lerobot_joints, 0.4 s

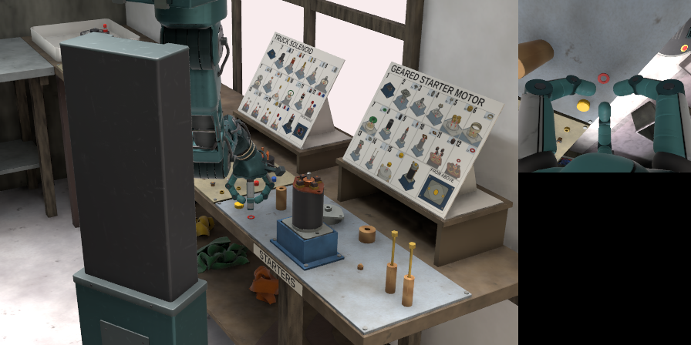R joints -25 22 69 -34 -68 -120, 526 146 38, 0 0 -100, -88 47 0, 28, tips 0 -22 136, 19 11 136, -19 11 136. Torso joints 827. Base. Camera -1072 -815 951, 79 46 -40, 50 -86 0
{"j1.pos": -24.9, "j2.pos": 22.0, "j3.pos": 68.6, "j4.pos": -33.7, "j5.pos": -67.6, "j6.pos": -120.2, "grip.pos": 19, "thumb_x.pos": 0.0, "thumb_y.pos": -22.2, "thumb_z.pos": 136.4, "index_x.pos": 19.2, "index_y.pos": 11.1, "index_z.pos": 136.2, "middle_x.pos": -19.2, "middle_y.pos": 11.1, "middle_z.pos": 136.2, "t1.pos": 827.5, "forward.pos": 0.0, "left.pos": 0.0, "turn_left.pos": 0.0}

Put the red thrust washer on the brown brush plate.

{"j1.pos": -24.7, "j2.pos": 22.9, "j3.pos": 62.1, "j4.pos": -35.1, "j5.pos": -62.9, "j6.pos": -116.9, "grip.pos": 19, "thumb_x.pos": 0.0, "thumb_y.pos": -22.0, "thumb_z.pos": 136.4, "index_x.pos": 19.0, "index_y.pos": 10.4, "index_z.pos": 136.0, "middle_x.pos": -19.1, "middle_y.pos": 10.4, "middle_z.pos": 135.8, "t1.pos": 827.5, "forward.pos": 0.0, "left.pos": 0.0, "turn_left.pos": 0.0}
